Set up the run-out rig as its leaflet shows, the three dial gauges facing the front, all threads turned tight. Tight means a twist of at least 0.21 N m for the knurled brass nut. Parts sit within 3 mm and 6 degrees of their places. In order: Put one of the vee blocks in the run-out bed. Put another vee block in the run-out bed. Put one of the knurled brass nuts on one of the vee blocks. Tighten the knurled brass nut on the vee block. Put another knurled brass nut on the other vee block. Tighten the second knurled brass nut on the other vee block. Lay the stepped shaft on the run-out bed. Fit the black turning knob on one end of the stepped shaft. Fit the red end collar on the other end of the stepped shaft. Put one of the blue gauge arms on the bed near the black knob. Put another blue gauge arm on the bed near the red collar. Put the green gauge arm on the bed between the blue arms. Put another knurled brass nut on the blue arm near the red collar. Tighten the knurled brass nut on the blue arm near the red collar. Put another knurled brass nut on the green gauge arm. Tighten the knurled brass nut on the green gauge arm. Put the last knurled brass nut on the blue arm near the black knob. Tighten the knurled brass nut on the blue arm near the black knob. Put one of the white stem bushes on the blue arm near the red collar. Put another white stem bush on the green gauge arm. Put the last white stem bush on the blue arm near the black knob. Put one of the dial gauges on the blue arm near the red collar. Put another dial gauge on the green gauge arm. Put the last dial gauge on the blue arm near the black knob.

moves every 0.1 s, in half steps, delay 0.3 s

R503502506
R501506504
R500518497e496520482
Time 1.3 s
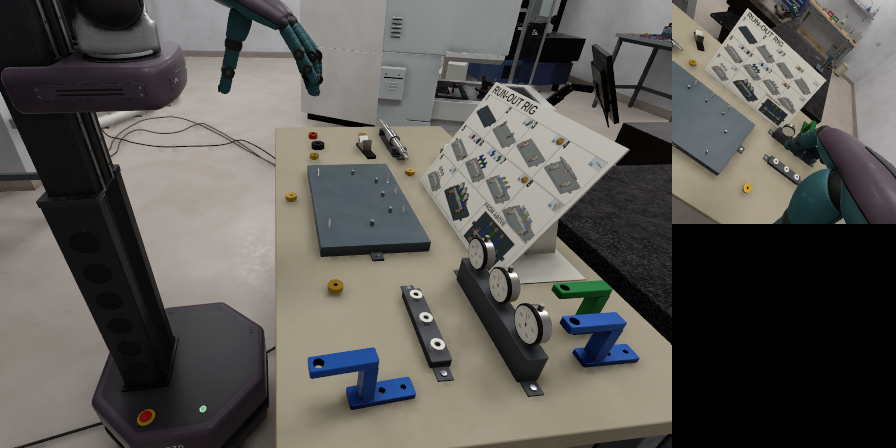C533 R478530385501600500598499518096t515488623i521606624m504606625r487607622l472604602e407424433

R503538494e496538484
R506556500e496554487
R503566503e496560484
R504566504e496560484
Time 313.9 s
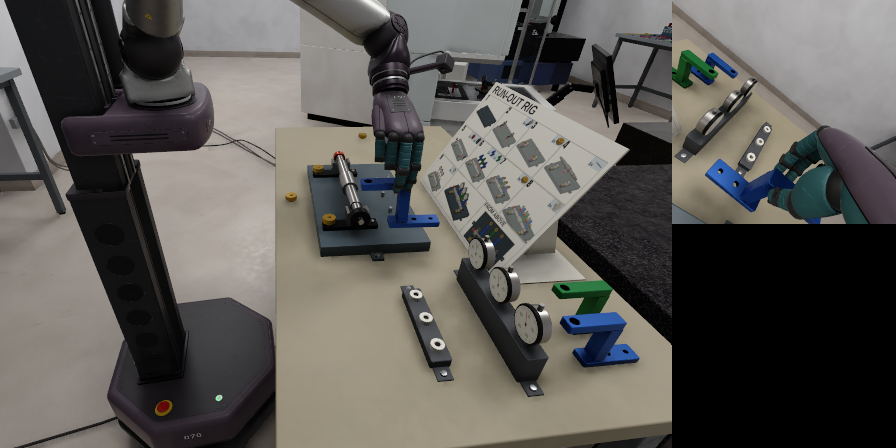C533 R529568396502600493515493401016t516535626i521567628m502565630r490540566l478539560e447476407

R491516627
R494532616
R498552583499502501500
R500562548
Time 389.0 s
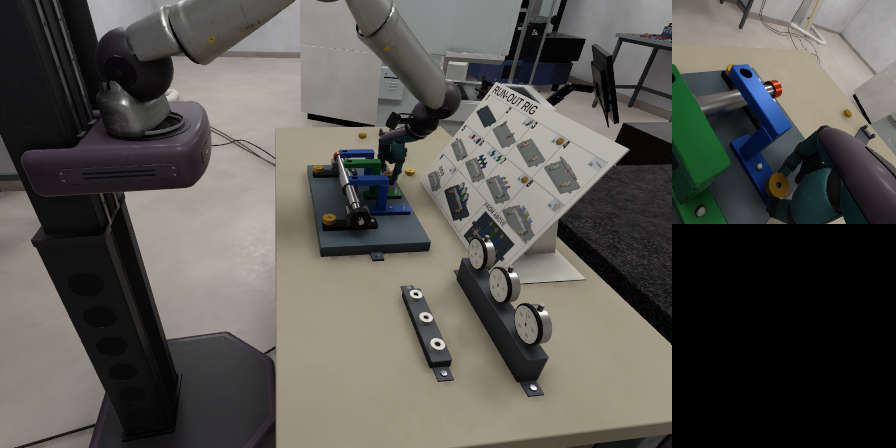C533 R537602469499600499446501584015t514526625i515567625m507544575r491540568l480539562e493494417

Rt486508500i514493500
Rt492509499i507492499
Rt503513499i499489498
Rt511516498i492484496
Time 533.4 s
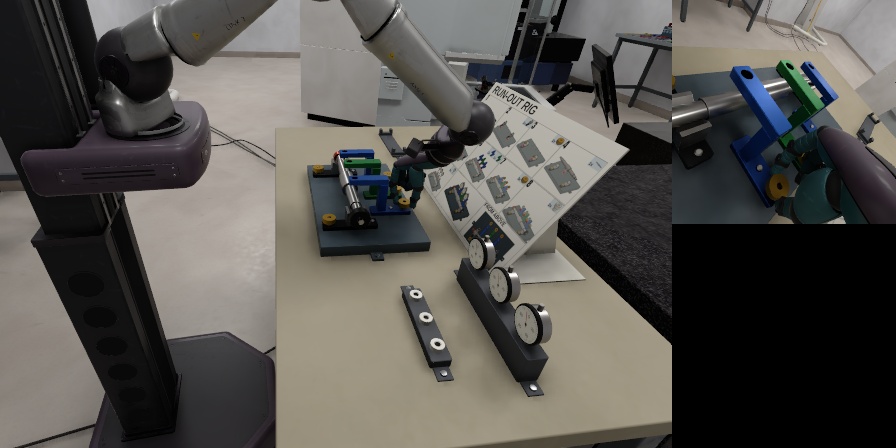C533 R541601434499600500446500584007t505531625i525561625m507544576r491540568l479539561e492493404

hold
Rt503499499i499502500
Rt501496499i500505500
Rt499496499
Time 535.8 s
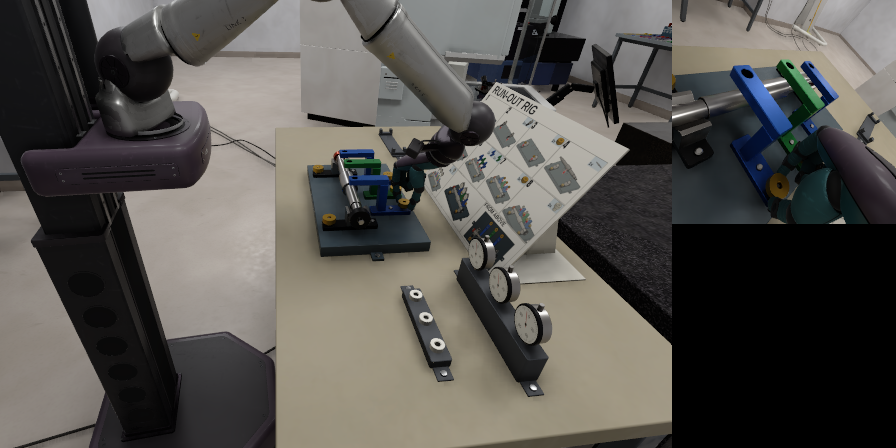C533 R541602433499600500446500584011t514528625i516564625m507544576r491540568l479539561e492493404

Rt492500500i509500500
Rt486504500i514496500
Rt485508500i514493500
Rt492509500i507492499
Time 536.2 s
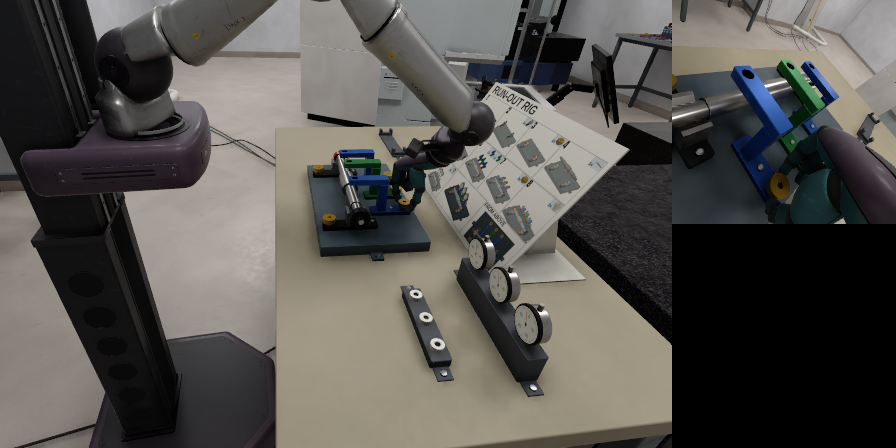C533 R541602433499600499446500584018t515524624i516569625m507544576r491540568l479539561e492493404

Rt502512500i498489498
Rt511516498i492484495
Rt513516497i491483494
Rt515510498i494487495
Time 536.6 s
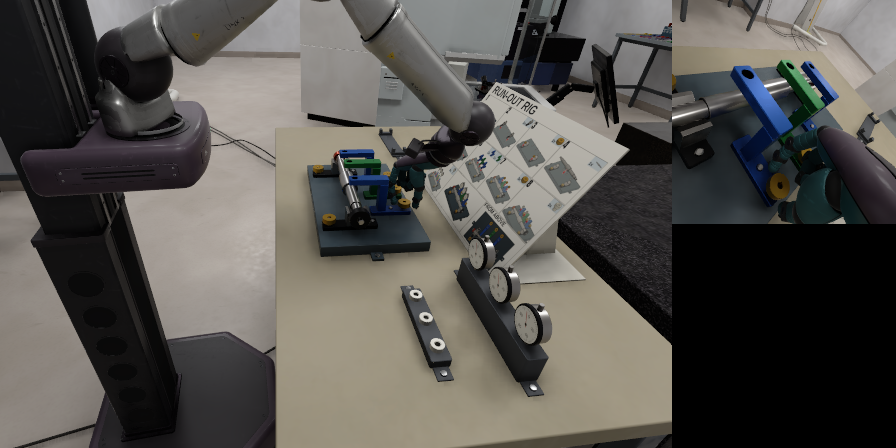C533 R541602433499600499446500584006t499532624i531561625m507544576r491540568l479539561e492493404

Rt515510498i494487495
Rt515511497i493487494
Rt514513496
Rt514515495i493486494
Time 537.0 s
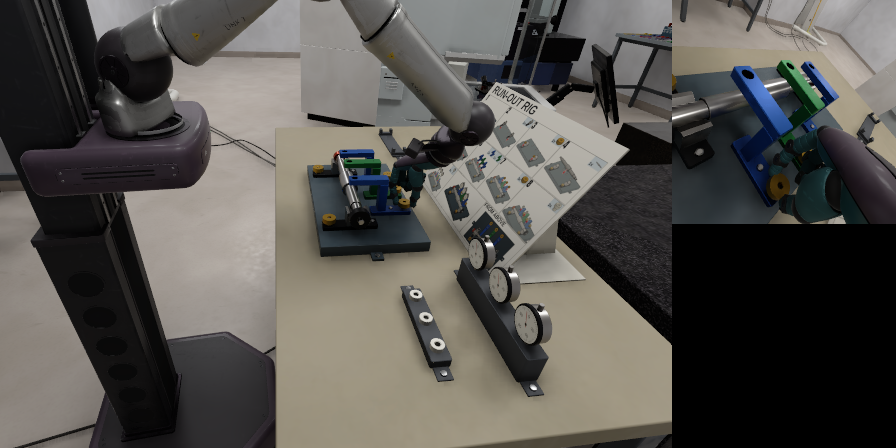C533 R541602433499600499446500584003t502534624i528559625m507544576r491540568l479539561e492493404

Rt514517494i495485494
Ri495484494
hold
Rt510520493
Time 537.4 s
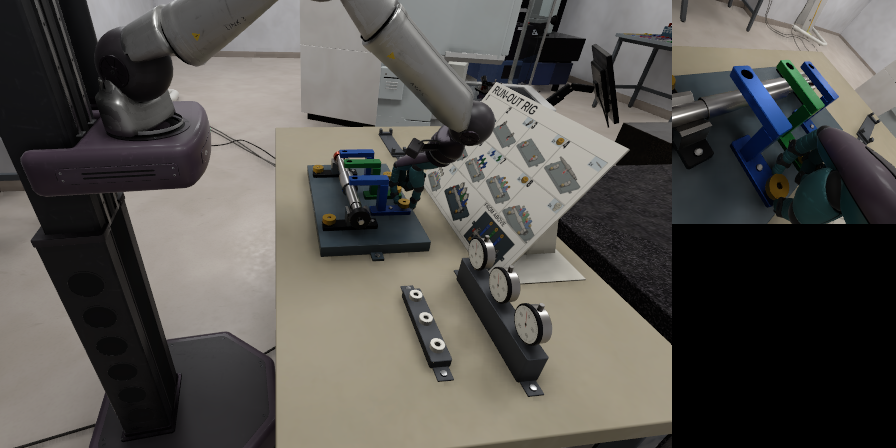C533 R541602434499600500446500584009t508529625i522563625m507544576r491540568l479539561e492493404

Rt502499499i498503500
Rt501496499i499505500
Rt499496500i500505500
Rt494498500i506502500
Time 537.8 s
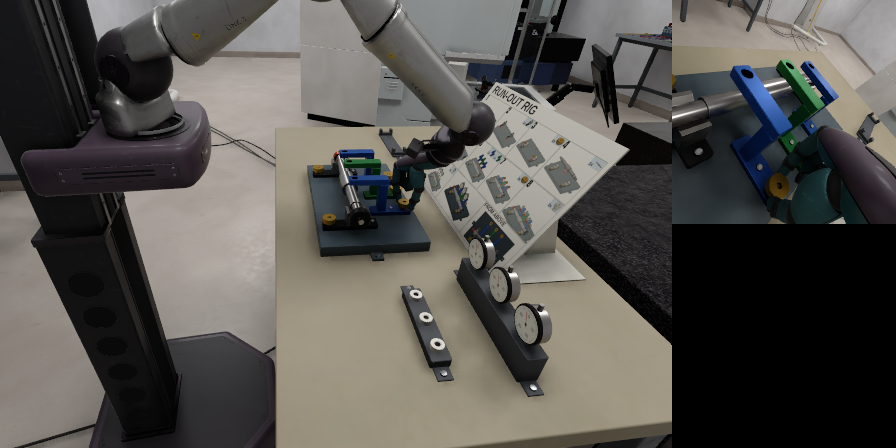C533 R541602433499600500446500584012t515528625i516564625m507544576r491540568l479539561e492493404

R497500503t488502500i512498500
Rt485507500i515494500
Rt488508500i510492500
Rt498511500i502490499
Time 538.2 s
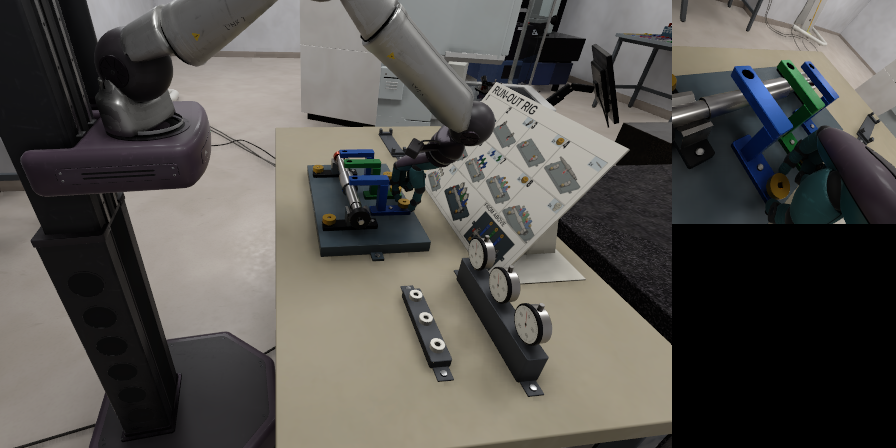C533 R541602433499600499446500584018t514524624i517569625m507544576r491540568l479539561e492493404

Rt508515498i494486496
Rt513517497i491483494
Rt515511498i493487495
Ri493487495
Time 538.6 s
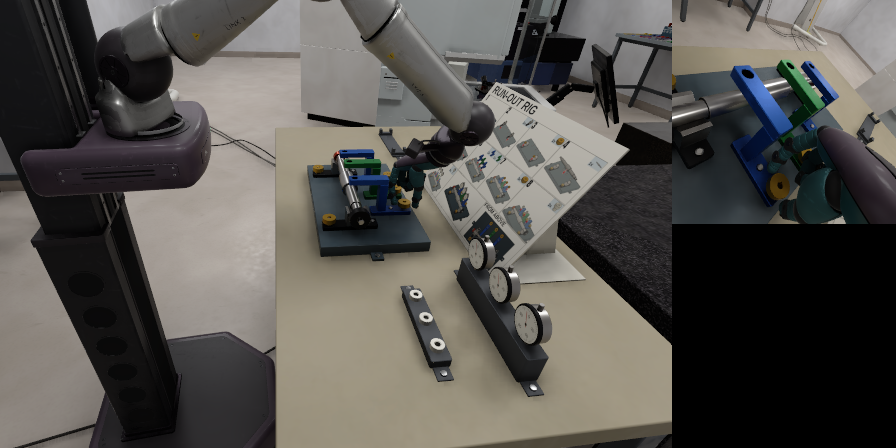C533 R541602433499600499446500584003t500534624i530560625m507544576r491540568l479539561e492493404

Rt515511498
Rt514513496i493486494
Rt514515495i493486493
Rt514516494
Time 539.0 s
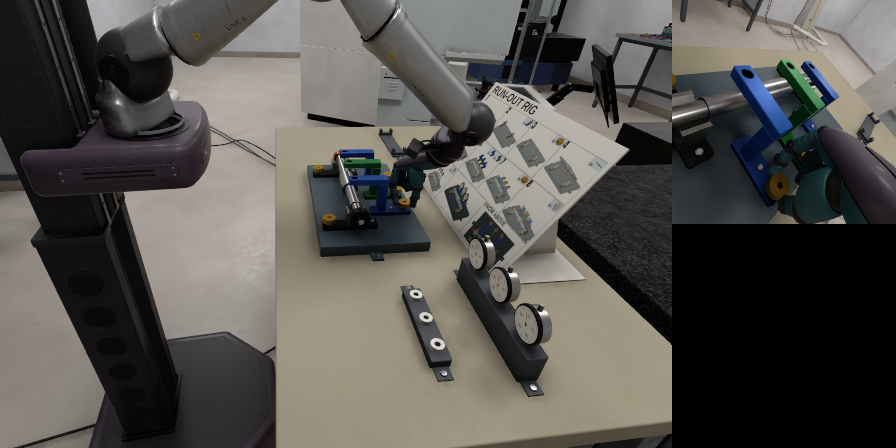C533 R541602434499600500446500584005t504533625i527560625m507544576r491540568l479539561e492493404

Rt513517494i495484494
Rt512519494i497483494
Ri498483494
Rt503499500i497501500
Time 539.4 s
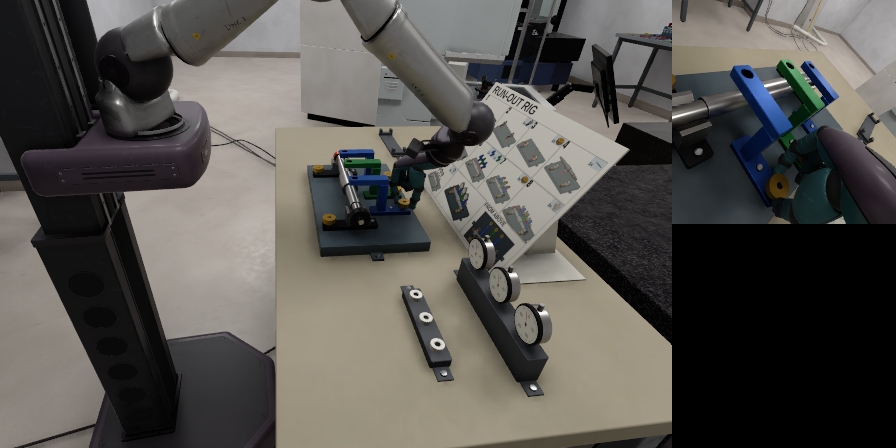C533 R541602434499600499446500584010t510529625i521563625m507544576r491540568l479539561e492493404

Rt501497499i499504500
Rt500496499i500505500
Rt496498499i504503499
Rt489500500i509500500
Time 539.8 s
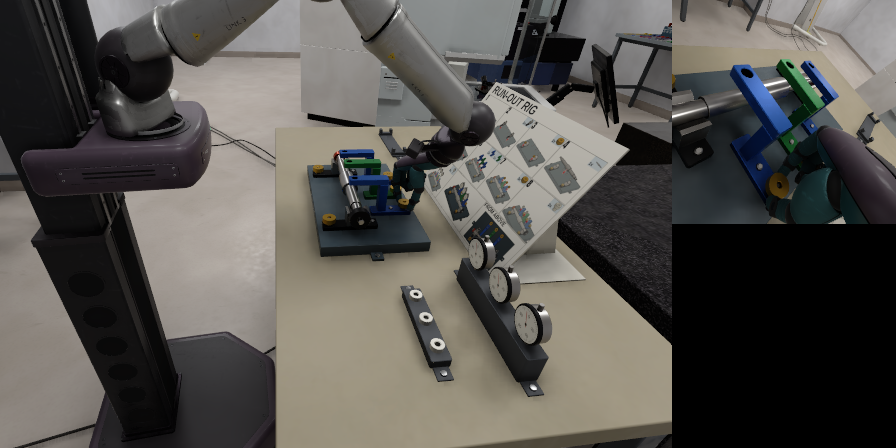C533 R541602433499600500446500584012t516528625i516565625m507544576r491540568l479539561e492493404

Rt485505500i514495500
Rt486507500i513493500
Rt494509500i506492499
Rt505513499i497488497
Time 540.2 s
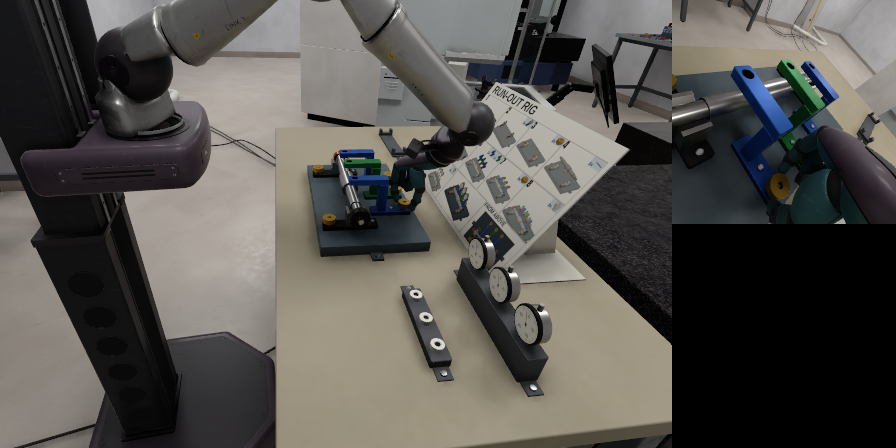C533 R541602433499600499446500584017t508525624i522568625m507544576r491540568l479539561e492493404

Rt512517498i491484495
Rt515511499
Rt515510499
Rt515511497
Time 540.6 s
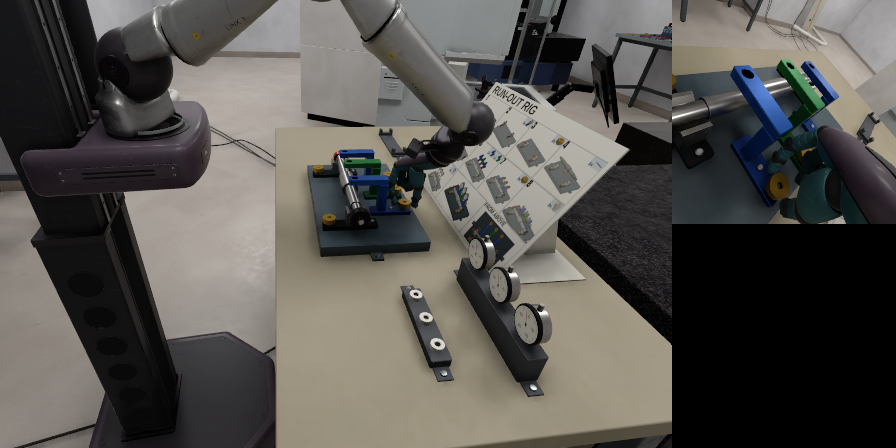C533 R541602433499600499446500584003t500534624i530560624m507544576r491540568l479539561e492493404

Ri494486494
Rt513514495i493486494
Rt513516495i493485494
Rt513517494i494485494
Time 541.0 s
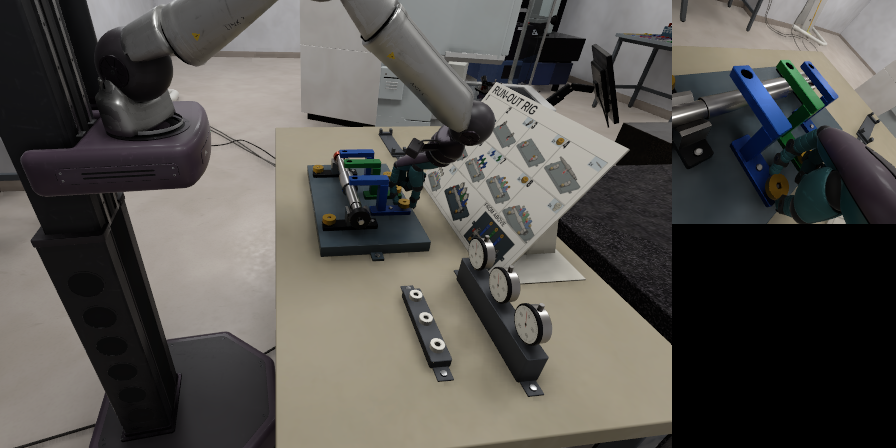C533 R541602434499600500446500584006t505532625i527561625m507544576r491540568l479539561e492493404

Rt512518494i496484494
Rt511519493i497483494
Rt503500499i496501500
Rt502498499i498503500
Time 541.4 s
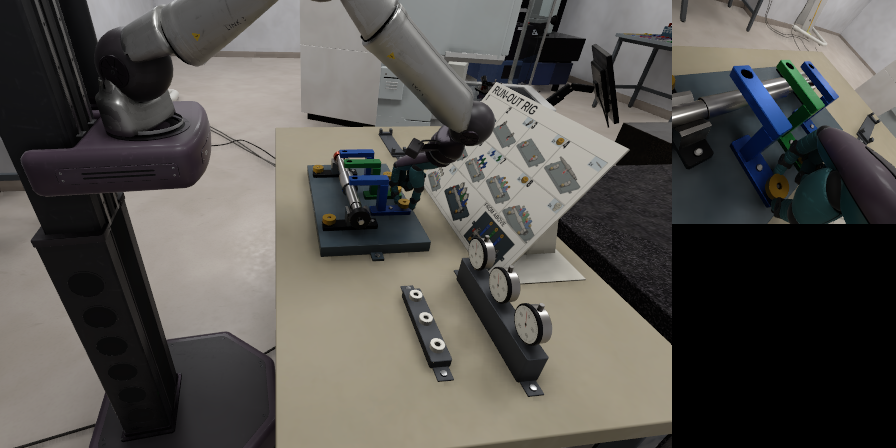C533 R541602434499600500446500584010t510529625i521563625m507544576r491540568l479539561e492493404

Rt500496500i499505500
Rt498497500i502504500
Rt492499500i507501500
Rt486503500i513497500
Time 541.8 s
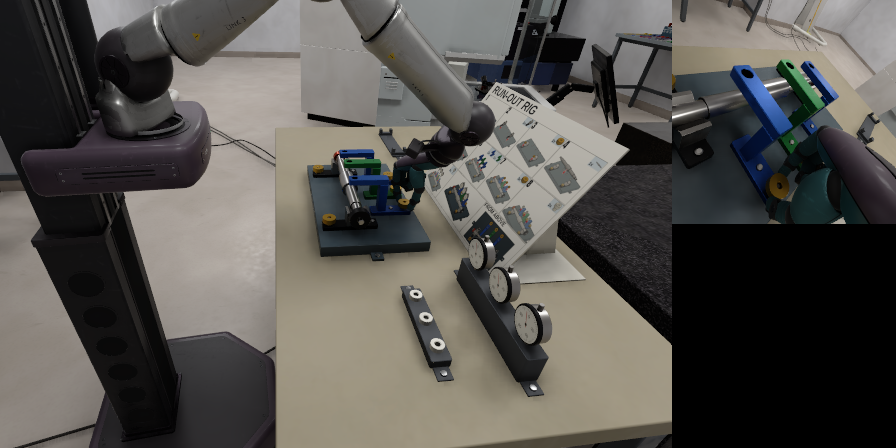C533 R541602433499600500446500584015t515526624i515566625m507544576r491540568l479539561e492493404

Rt485507500i514493500
Rt491509500i510492500
Rt501512499i501490498
Rt510516498i493485495
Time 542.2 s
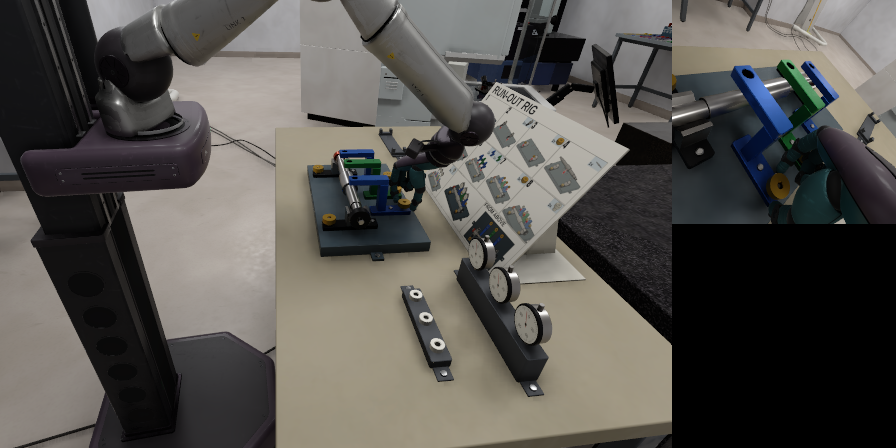C533 R541602433499600499446500584017t508524624i522568625m507544576r491540568l479539561e492493404

Rt513517497i491483494
Rt515510499i493487496
Rt515510498i493487495
Rt515511497i492487494
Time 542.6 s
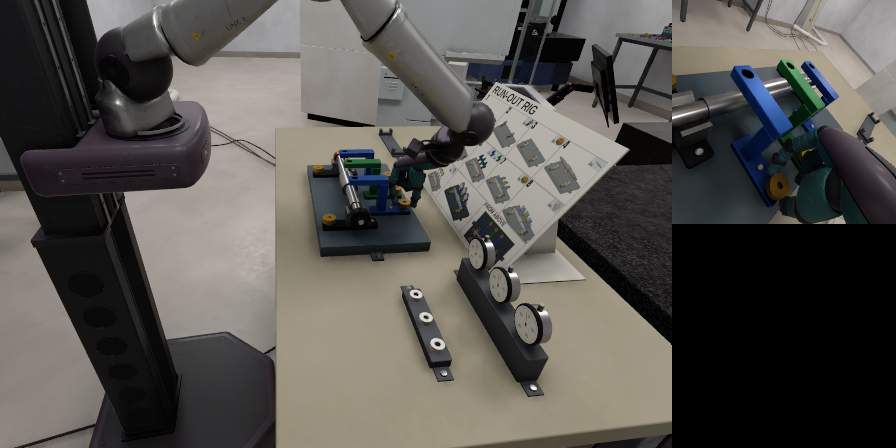C533 R541602433499600499446500584002t501535624i529559625m507544576r491540568l479539561e492493404

Rt514513496
Rt513515495i493485493
Rt513517494
Rt512518494i495484494
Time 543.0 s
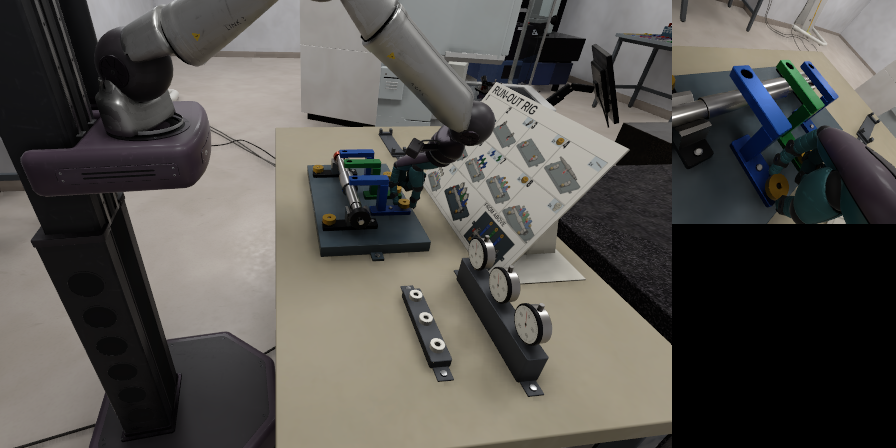C533 R541602434499600500446500584007t506531625i526561625m507544576r491540568l479539561e492493404

hold
Rt509520493
Rt502499499i498502500
Rt501496499i499505499
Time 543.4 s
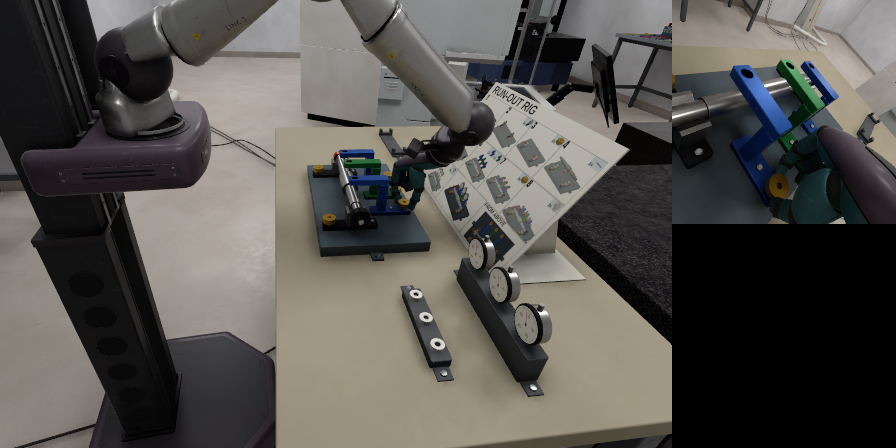C533 R541602434499600500446500584011t512528625i519564625m507544576r491540568l479539561e492493404

Rt500496500i500505500
Rt495498500i505503500
Rt488501500i510499500
Rt484506500i514494500
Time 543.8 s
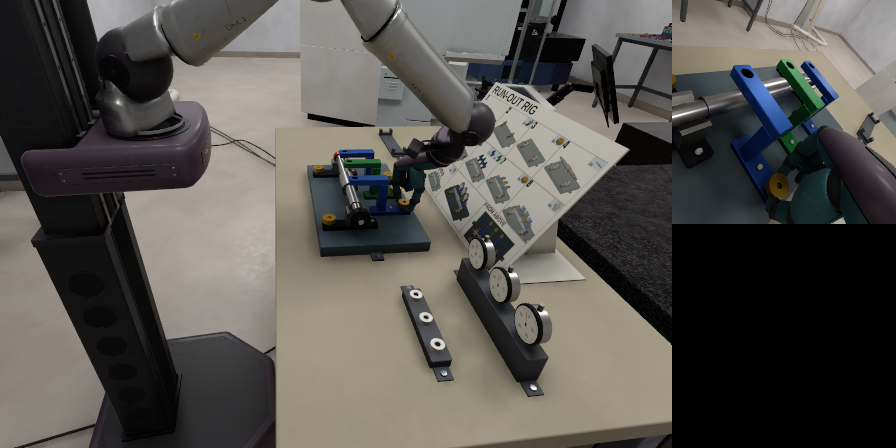C533 R541602433499600500446500584014t515526624i515566625m507544576r491540568l479539561e492493404

Rt487508500i512493500
Rt496510500i504491499
Rt507514499i496487497
Rt513517497i491483494
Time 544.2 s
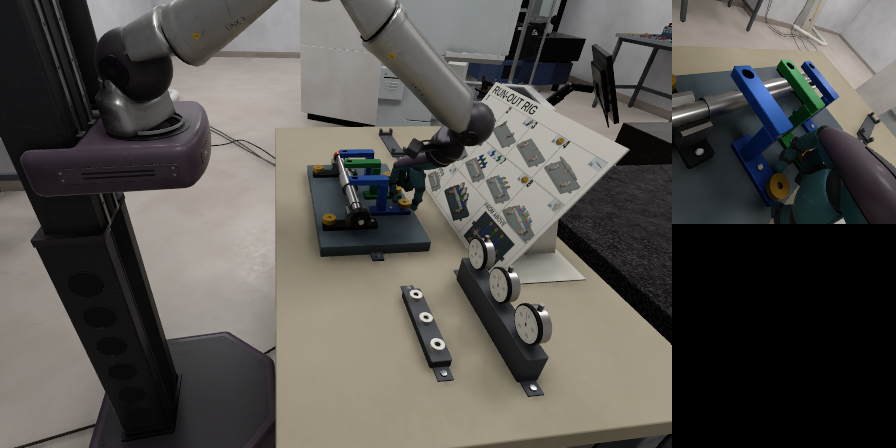C533 R541602433499600499446500584015t505526624i526567625m507544576r491540568l479539561e492493404

Rt515511498i492486495
Rt515510498i493487495
Rt515511498
Rt515512496i494486494
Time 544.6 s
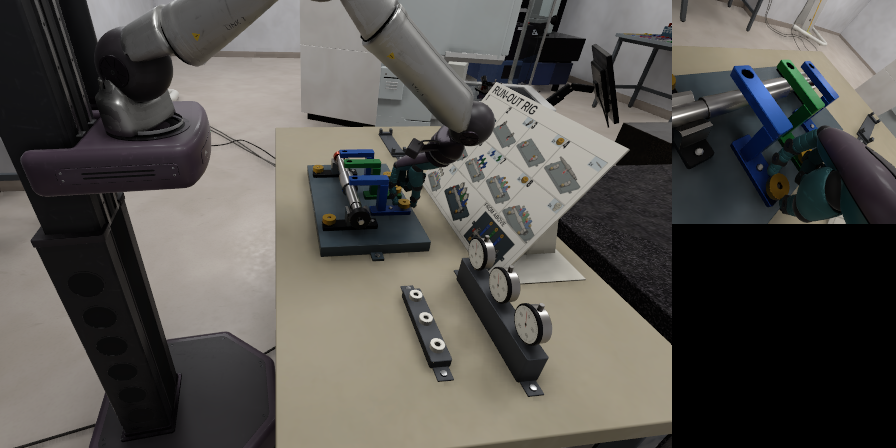C533 R541602433499600499446500584002t501535624i529559625m507544576r491540568l479539561e492493404

Rt514514496i493486494
Rt514515495
Rt513517494i494484493
Rt512518493i495483493
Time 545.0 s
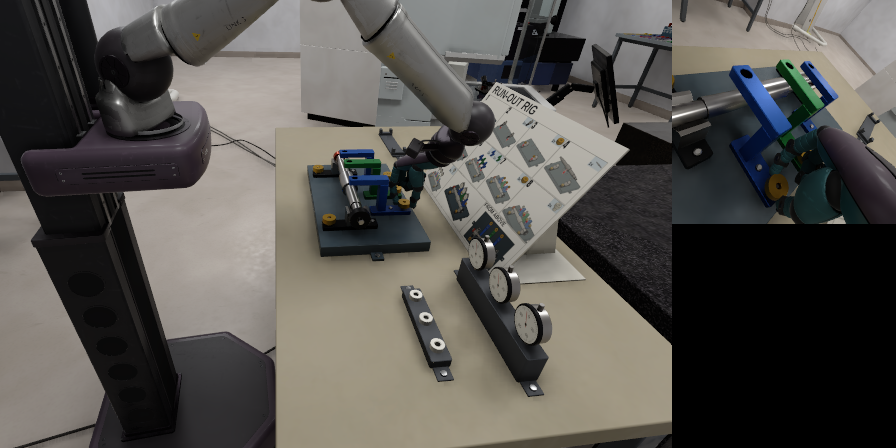C533 R541602434499600500446500584006t505532625i527561625m507544576r491540568l479539561e492493404

Ri497483494
Rt503500500i497501500
Rt501497500i500504500
Rt500496500i499505500
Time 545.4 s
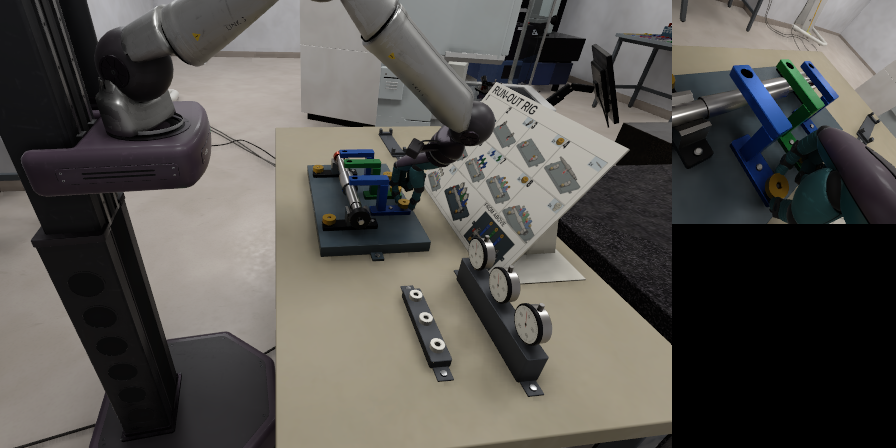C533 R541602434499600500446500584011t514528624i516564625m507544576r491540568l479539561e492493404

R496500501t498497500i503503500
Rt491500500i508501500
Rt486504500i514496500
Rt485508500i514493500
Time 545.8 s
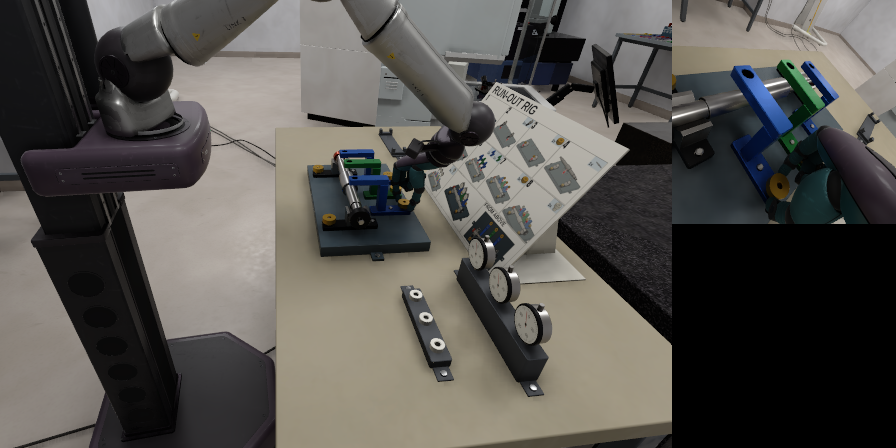C533 R541602433499600499446500584017t515525624i515568625m507544576r491540568l479539561e492493404

Rt492509499i508492499
Rt503512499i499489498
Rt511516498i492484496
Rt513516497i491483494
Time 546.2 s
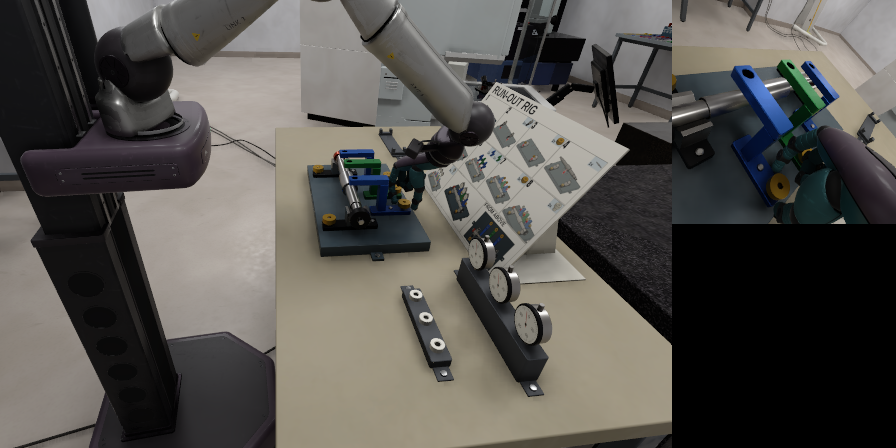C533 R541602433499600499446500584013t502527625i529566625m507544576r491540568l479539561e492493404

Rt515511498i493487495
Ri493487495
Rt516511497i493487494
Ri493486494
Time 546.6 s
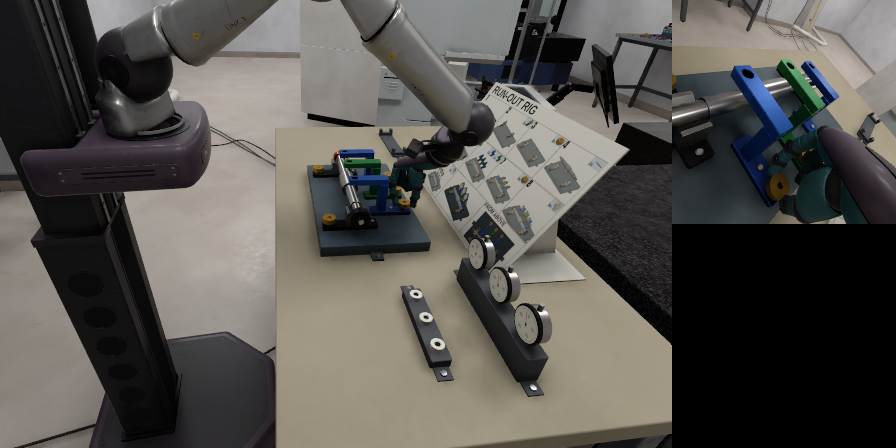C533 R541602433499600499446500584002t501535624i529559625m507544576r491540568l479539561e492493404

Rt514515495i493486493
Rt514517494
Ri495484493
Rt511519493i497483494
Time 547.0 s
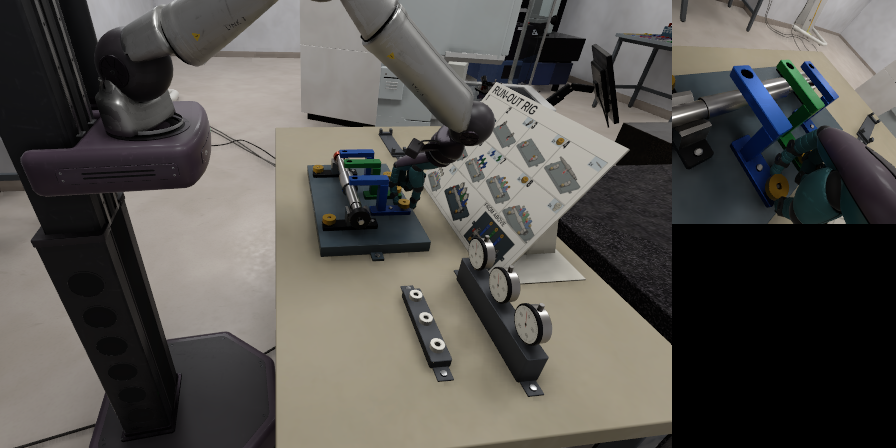C533 R541602434499600500446500584007t506530625i526561625m507544576r491540568l479539561e492493404

hold
Rt502499499i498503500
Rt500496500i499505500
Rt498496500i501505500
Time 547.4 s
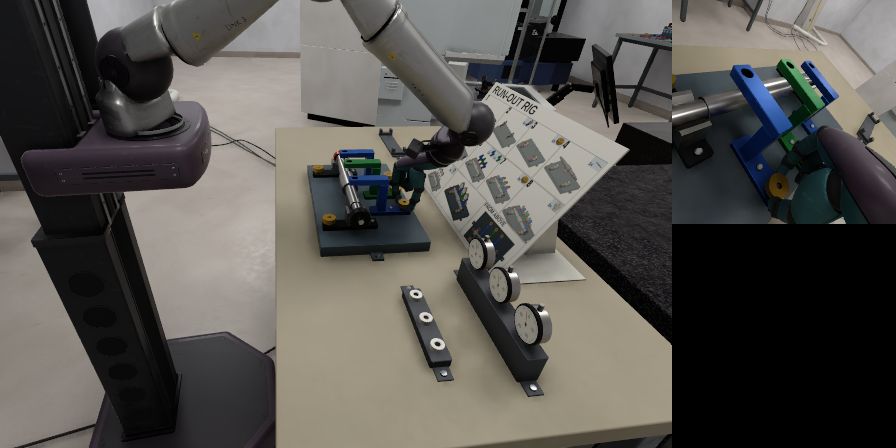C533 R541602434499600500446500584011t515528625i516564625m507544576r491540568l479539561e492493404

Rt493498500i506502500
Rt487502500i512498500
Rt485506500i514494500
Rt489508500i510492500
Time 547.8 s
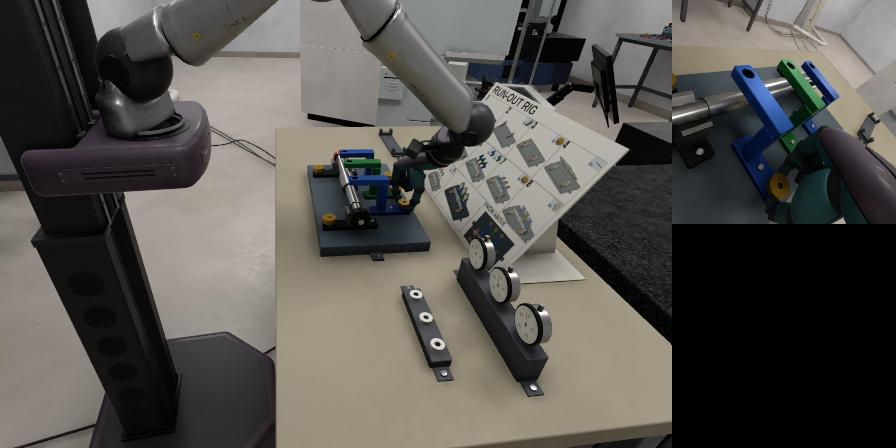C533 R541602433499600499446500584017t515525624i515568625m507544576r491540568l479539561e492493404

Rt498511500i502490499
Rt508515498i495486496
Rt513517497i491483494
Rt515511498i492487495
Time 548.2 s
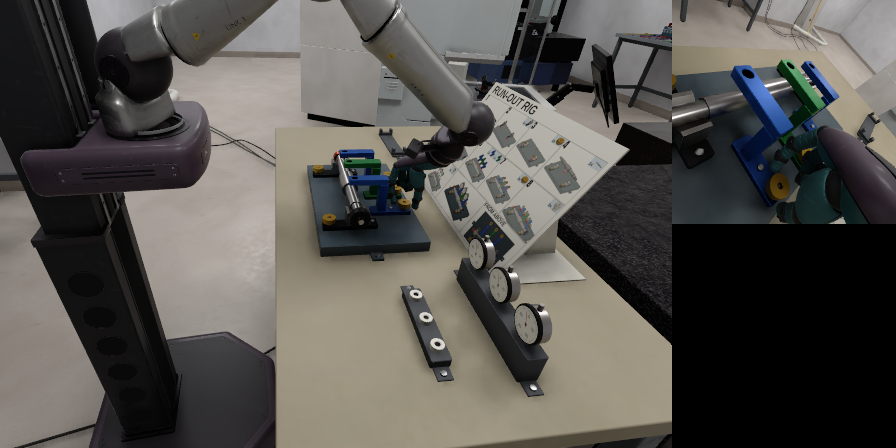C533 R541602433499600499446500584010t500529624i530564625m507544576r491540568l479539561e492493404

hold
Rt515511498
Rt514514496i494486494
R497500500t514515495i494486494
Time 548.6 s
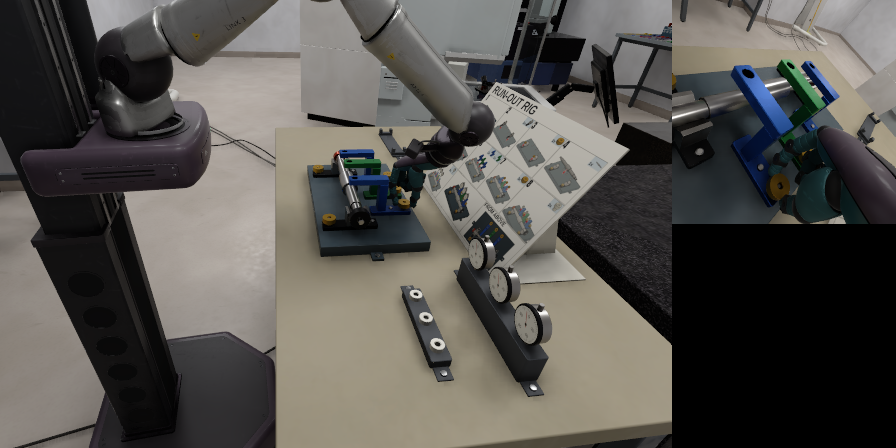C533 R541602433499600499446500584003t501534624i528560625m507544576r491540568l479539561e492493404

Rt514516494i494485493
Rt513518494i495484494
hold
Rt509520493i498483494
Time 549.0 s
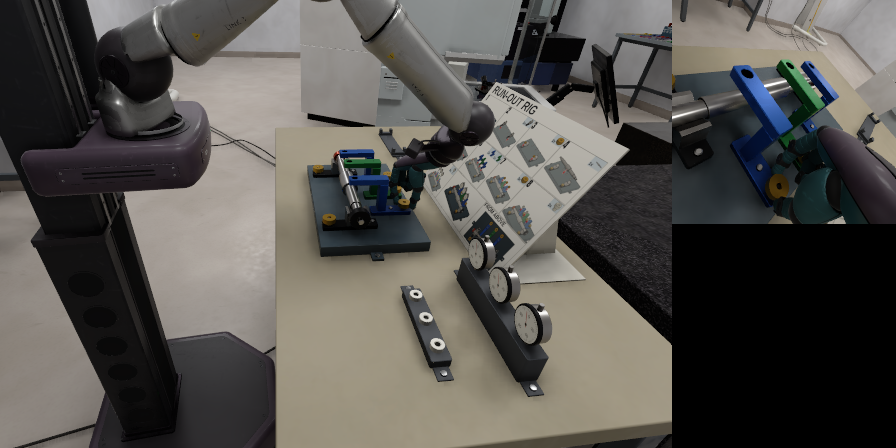C533 R541602434499600500446500584009t508529625i523563625m507544576r491540568l479539561e492493404

Rt502500499i498501500
Rt501496499i499504500
Ri500505500
Rt496497500i504503500
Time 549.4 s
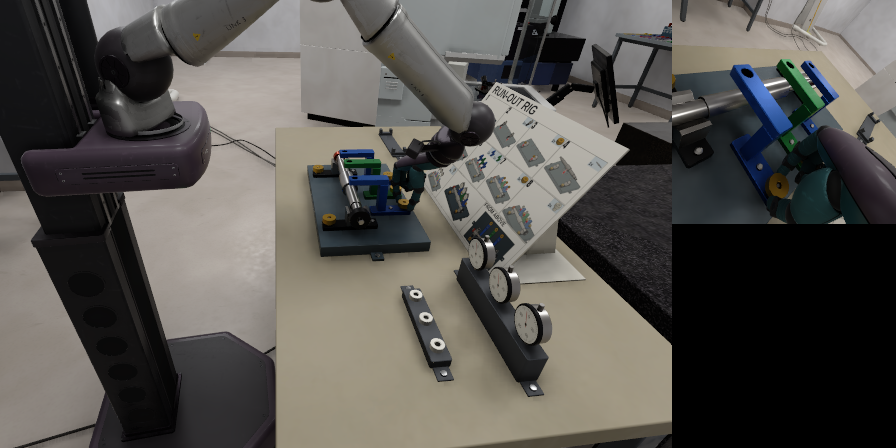C533 R541602433499600500446500584011t515528625i516564625m507544576r491540568l479539561e492493404

Rt490501500i510500500
Rt485505500i514495500
Rt486508500i513493500
Rt494509500i506492499
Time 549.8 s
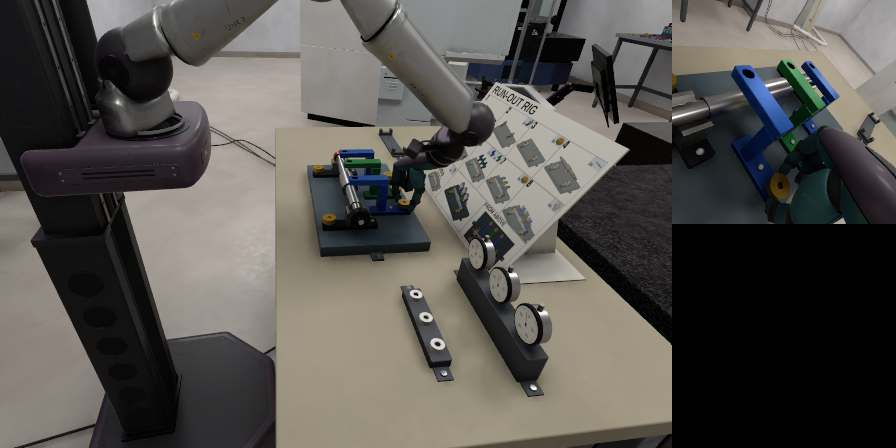C533 R541602433499600499446500584018t514524624i517569625m507544576r491540568l479539561e492493404

Rt504513499i497488497
Rt512516498i492483495
Rt515511499i492486496
Ri493487495
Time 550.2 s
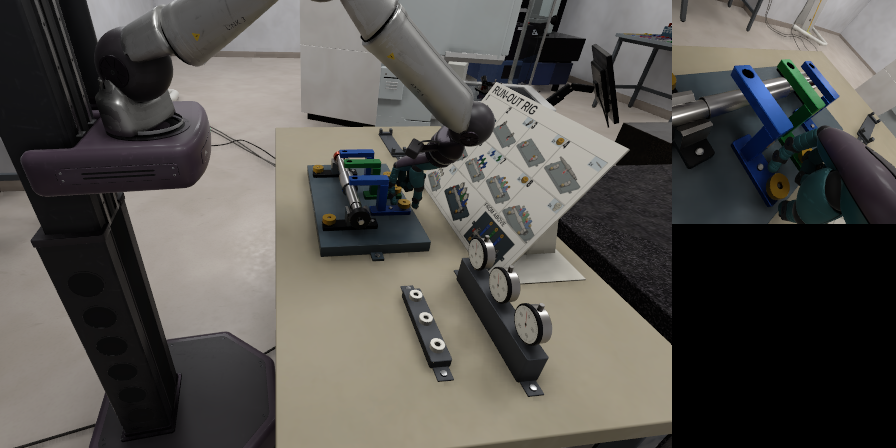C533 R541602433499600499446500584005t499532624i531561625m507544576r491540568l479539561e492493404

Rt515511498i493487495
Rt514513496i493486494
Rt514514495i493486493
Rt514516494i493485493
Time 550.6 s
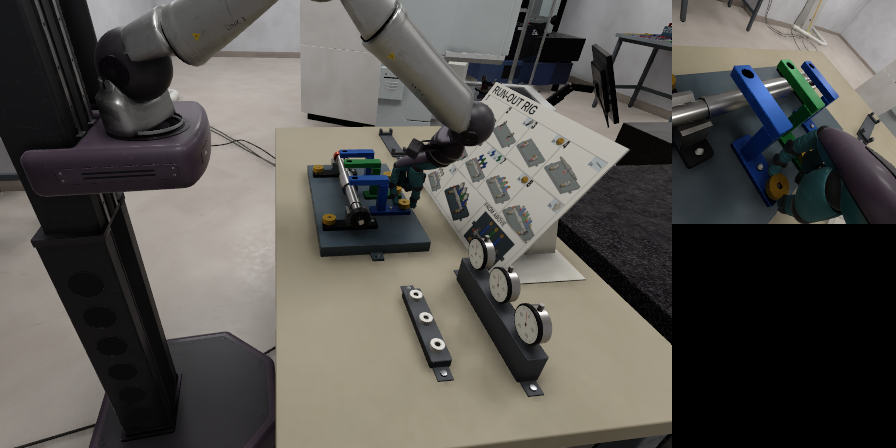C533 R541602433499600500446500584004t503533625i528560625m507544576r491540568l479539561e492493404

Rt513517494i493485493
Rt512518494
Rt511519494
Rt503500499i497501500
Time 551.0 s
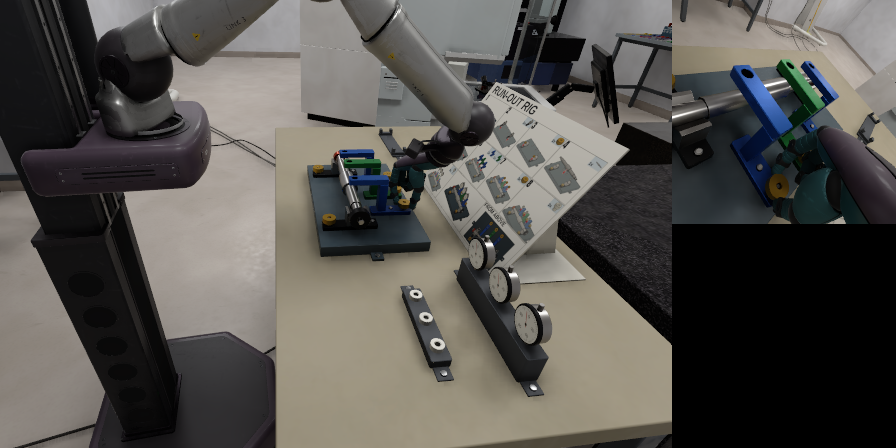C533 R541602434499600500446500584009t509529625i523563625m507544576r491540568l479539561e492493404

Rt501498499i498503500
Rt500496499i499505500
Rt498497500i501504500
Rt492499500i507501500
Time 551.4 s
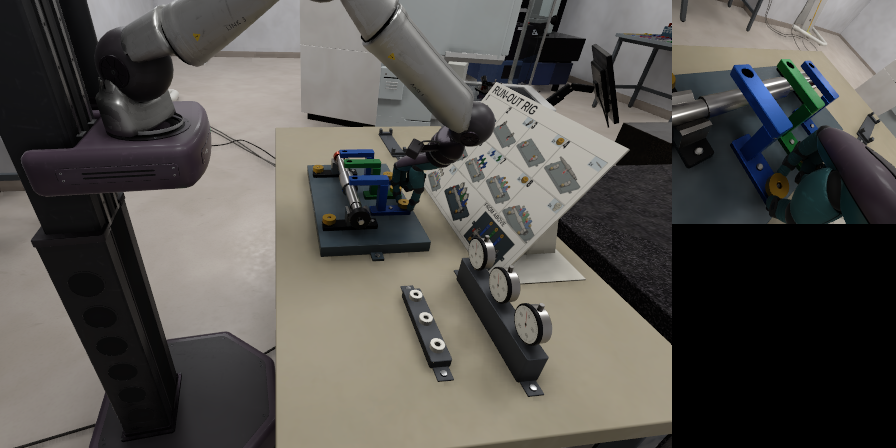C533 R541602433499600500446500584013t515527625i516565625m507544576r491540568l479539561e492493404

Rt487503500i513497500
Rt485507500i514493500
Rt491508500i510492500
Rt501511500i501489499
